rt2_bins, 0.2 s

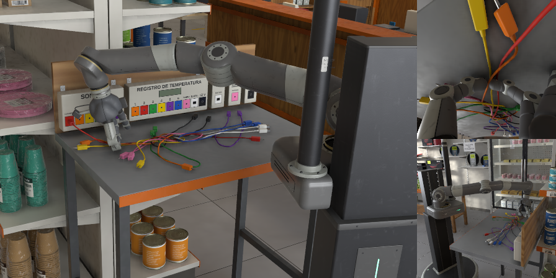R 505 560 5, 1 -26 -97, 99 -9 4, 3, tips 0 -11 158, 30 125 157, 0 15 159, -30 123 158. Camera -1175 636 687, 91 -20 -36, -20 -98 4

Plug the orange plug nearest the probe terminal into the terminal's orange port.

0 128 128 128 128 128 128 254 128 130 128 128 128 128 128 128 128 128 128 128
